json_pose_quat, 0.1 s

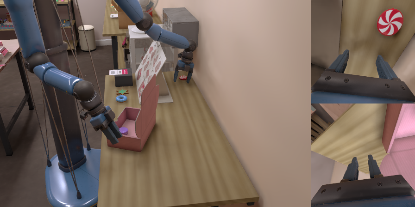R 546 -187 891, 46 20 -87, -39 92 0, 30. L 336 578 796, -13 -15 -98, 63 75 -20, 76. Base. Camera 1249 -803 1569, -55 67 -50, 78 63 -1
{"right": {"position": [0.546, -0.187, 0.891], "rotation": [0.254, -0.192, 0.947, 0.053], "gripper": 0.030}, "left": {"position": [0.336, 0.578, 0.796], "rotation": [0.035, -0.342, -0.934, 0.095], "gripper": 0.076}, "base": [0.000, 0.000, 0.000]}

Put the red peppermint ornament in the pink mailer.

{"left": {"position": [0.319, 0.610, 0.789], "rotation": [0.090, -0.353, -0.931, 0.032]}}
